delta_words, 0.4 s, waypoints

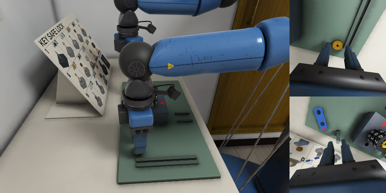R -50 298 614, 0 100 0, 67 0 -74, 22. L -11 371 348, 0 100 0, 18 0 -98, 39. Base. Camera 426, 1 55 83, 100 -1 0

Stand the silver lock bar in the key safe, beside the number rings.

R right 1 down 26 tipaway 0 L right 1 tipaway 0 B500500500
